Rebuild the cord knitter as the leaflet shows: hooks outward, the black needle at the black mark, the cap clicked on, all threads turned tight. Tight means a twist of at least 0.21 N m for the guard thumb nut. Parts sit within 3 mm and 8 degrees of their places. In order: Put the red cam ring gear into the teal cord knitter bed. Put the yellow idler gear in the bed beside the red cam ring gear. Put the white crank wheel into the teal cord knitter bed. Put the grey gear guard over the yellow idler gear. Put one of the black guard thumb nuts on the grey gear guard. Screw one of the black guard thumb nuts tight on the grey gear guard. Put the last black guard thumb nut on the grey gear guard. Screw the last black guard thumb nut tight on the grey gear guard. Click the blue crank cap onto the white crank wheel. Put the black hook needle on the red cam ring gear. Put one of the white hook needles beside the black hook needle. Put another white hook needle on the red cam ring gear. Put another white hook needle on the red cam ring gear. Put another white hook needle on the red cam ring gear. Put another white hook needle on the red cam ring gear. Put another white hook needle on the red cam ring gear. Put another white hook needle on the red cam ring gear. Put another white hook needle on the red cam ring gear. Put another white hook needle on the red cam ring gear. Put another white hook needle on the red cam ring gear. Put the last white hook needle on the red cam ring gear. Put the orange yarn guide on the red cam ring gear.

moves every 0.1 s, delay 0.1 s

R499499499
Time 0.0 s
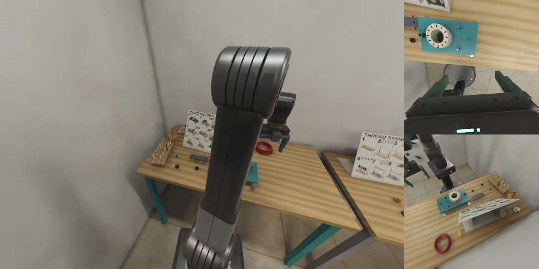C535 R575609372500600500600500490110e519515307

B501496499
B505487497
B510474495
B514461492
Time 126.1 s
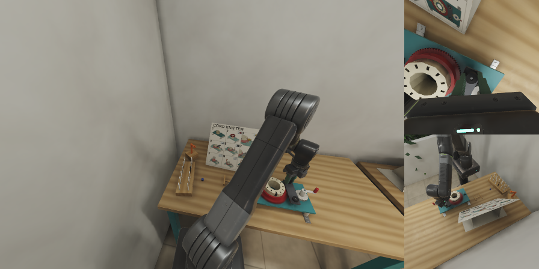C535 R617662367500600500595500532027e558540334

R497499498500558500500
R497499498500559500500
R497499498499560500500
R497499498499560500500
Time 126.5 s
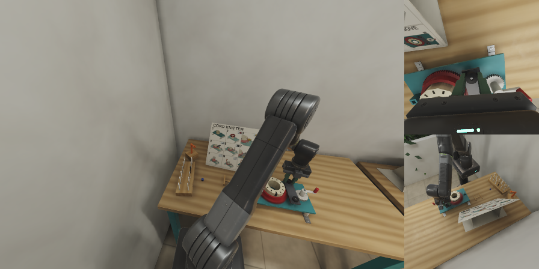C535 R617662367500600500591500458027e558540334

R497499498500559500500
R497499498500559500500
R497499498500559501500
R497499498500560501500
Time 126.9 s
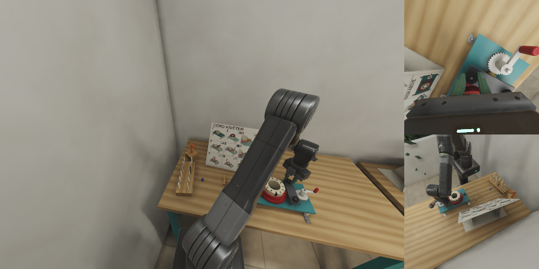C535 R617662367500600500528500404027e558540334

R497499498500560501500
R497499498500559501500
R497499498500559501500
R497499498500560500500
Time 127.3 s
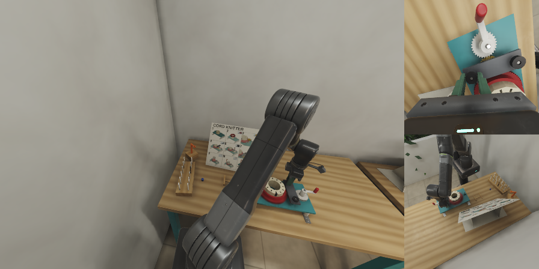C535 R617662367500600500445500416027e558540334

R497499498499560500500
R497499498499557501500
R497499498500547501500
R497499498500534500500
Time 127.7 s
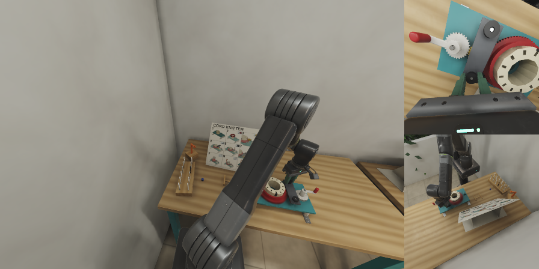C535 R617662367500600500401500485027e558540334

R497499498500519500500
R497499498500508501500
hold
hold
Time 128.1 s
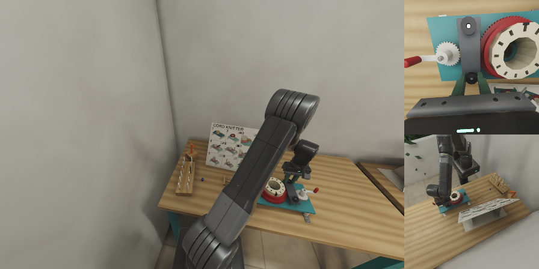C535 R617662367500600500401500516027e558540334

R497499499499515501500
R497499499499527501500
R497499499500521500500
hold
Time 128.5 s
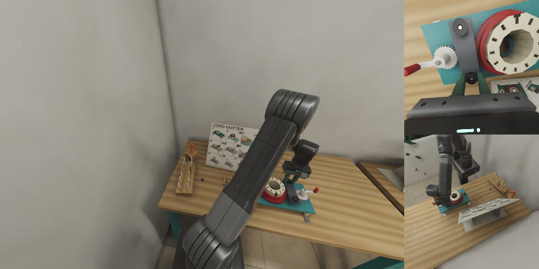C535 R617662367500600500404500529027e558540334

hold
hold
R497499499500501500510
hold
hold
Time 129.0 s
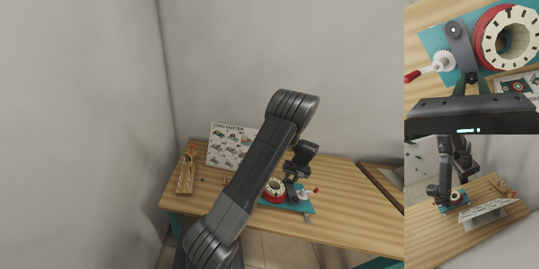C535 R617662367500600500409500541025e558540334

hold
R499499499500489500500
R500499499500468501500
R499499499500452500500
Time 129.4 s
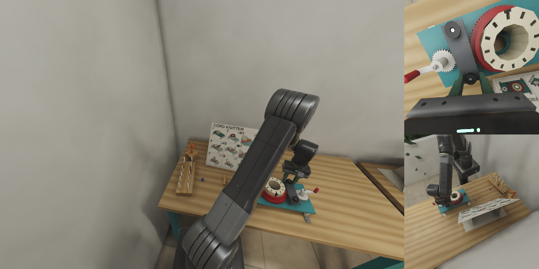C535 R617662367500600500407500536035e558540334

R499499499500447500500
R499499499500447500500
R499499499501447500500
R499499499501447500500
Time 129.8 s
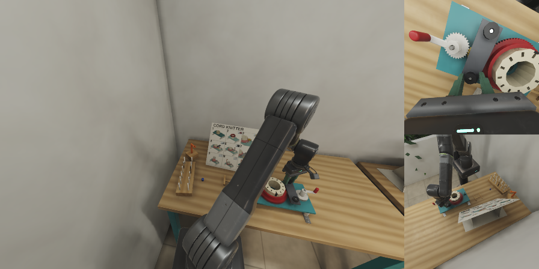C535 R617662367500600499407499464035e558540334

R499499499500447500500
R499499500500458500465
R499499500500479500500
hold
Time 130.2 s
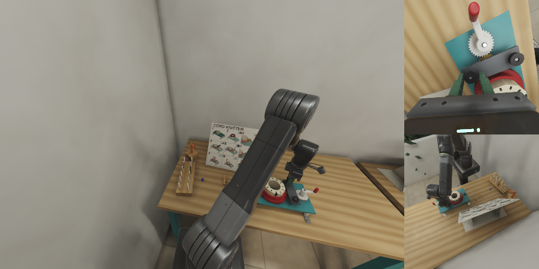C535 R617662367500600500454500411035e558540334

hold
hold
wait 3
R498499497500519501500
R498499497500534501500
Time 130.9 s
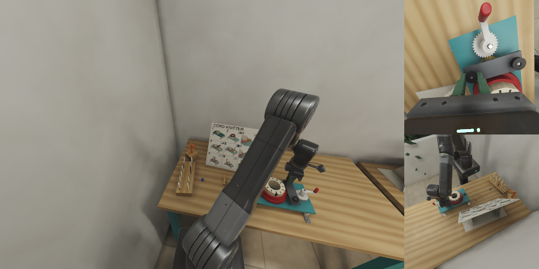C535 R617662367500600500459500409025e558540334

R499499497499527500500
R499499497499512500500
hold
hold
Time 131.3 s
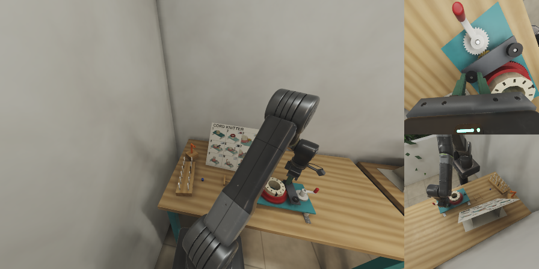C535 R617662367500600500433500425026e558540334

R498499497500503500510
hold
hold
R498499496499503500500
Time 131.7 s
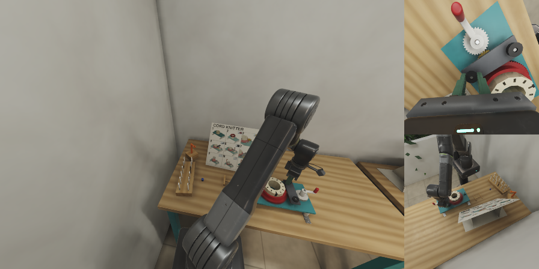C535 R617662367500600500433500426026e558540333

R499499497
hold
R499493500
R498481499
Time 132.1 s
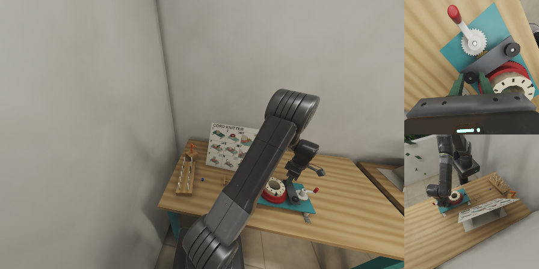C535 R617662367499600499431499427036e558540334

R493469500500500500494
R482464502
R469469505
R456481507
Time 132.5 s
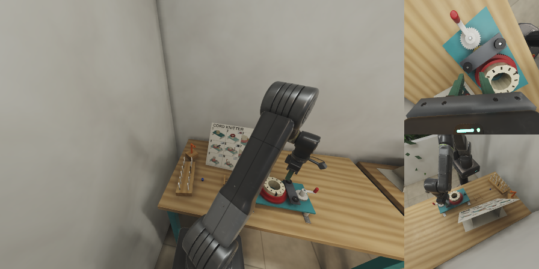C535 R612650368500600500431500427035e552535330

R449494509
R447502509500499500500
R447508508
R447511508
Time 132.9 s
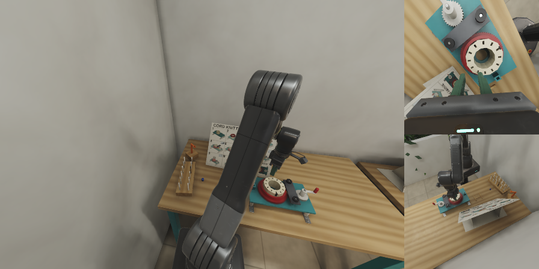C535 R591648371500600499432500427030e540528328

R447513509
R448514509501499500500
R448514508
R448513508
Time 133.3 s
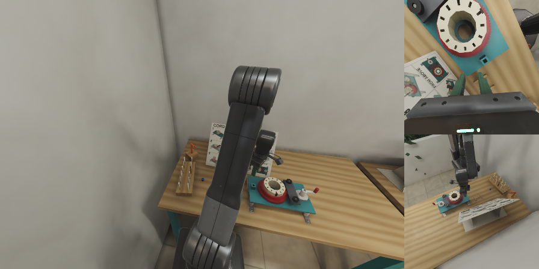C535 R569654375500600500432500426030e530525330

R448513508
R448514509500499501500
R448514509
R448514509
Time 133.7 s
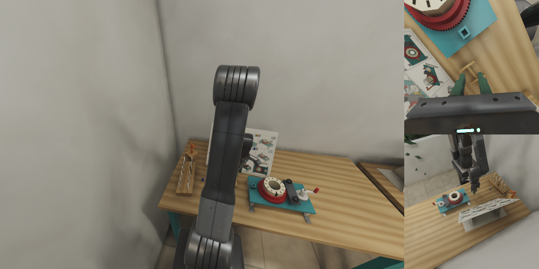C535 R547660379500600499433500426030e520525334

R448514508
R449514508501499500500
R449515508
R449516508
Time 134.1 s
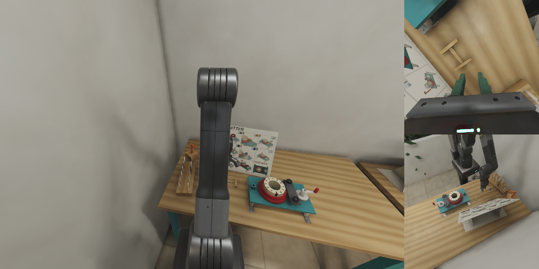C535 R526666383501600500434500425030e509527339

R451517508
R454518508
R463518506500499501500
R476516504
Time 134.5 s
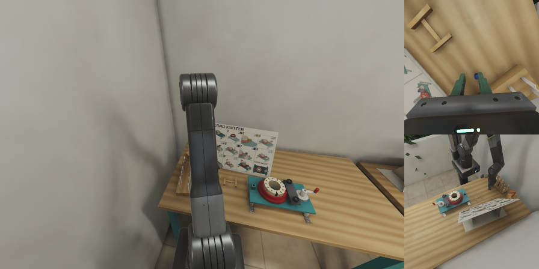C535 R505674386501600500434500425030e497532345

R488512502
hold
hold
hold
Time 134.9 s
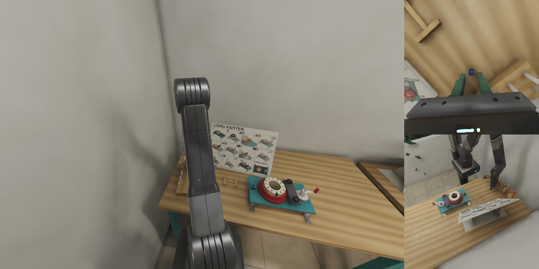C535 R501678387500600500434500425030e492535350

hold
hold
R502500500
hold
hold
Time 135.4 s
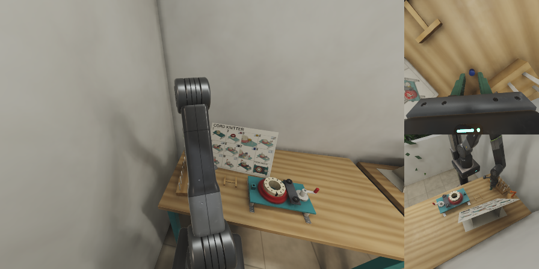C535 R501678388500600500434500425030e492535350

hold
R500506498
R499513497
R499514498
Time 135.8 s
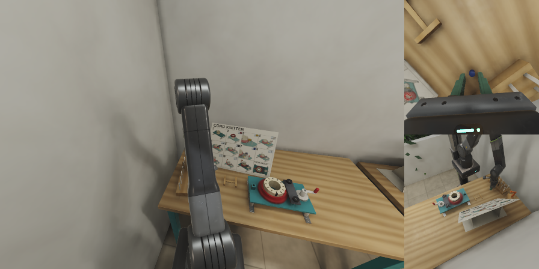C535 R501680387500600500434500425030e492536351

R500510499
R501506499
R500504499
R500502499
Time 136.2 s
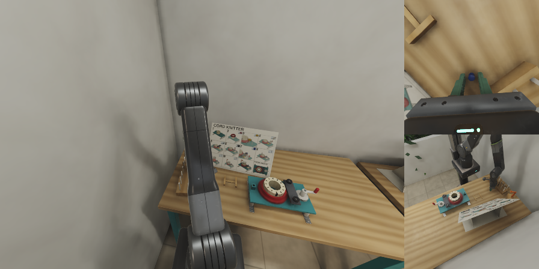C535 R501684387500600500434500425030e491539354

hold
hold
R500499499500500500471
hold
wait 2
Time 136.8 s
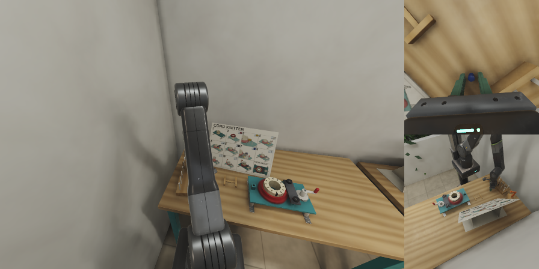C535 R501685387500600500434500425030e491540355

hold
hold
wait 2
R502486499
R506472498
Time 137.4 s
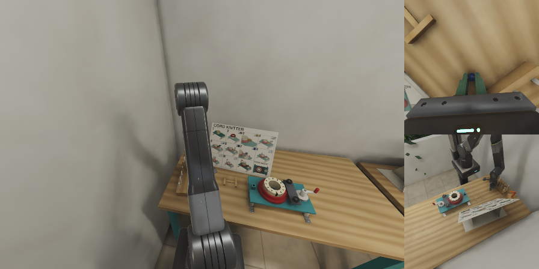C535 R501685387500600500434500425015e491540355

R516462494
R528460491
R538464489
R545470487
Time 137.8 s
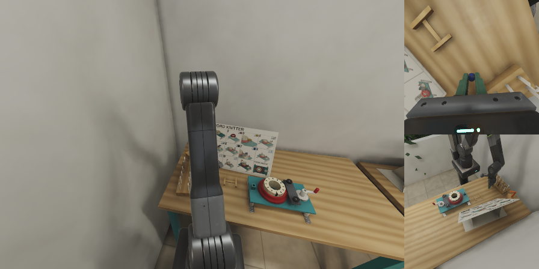C535 R509669385500600500434500425015e497530343

R549476485
R551481485
R553484485
R553486485
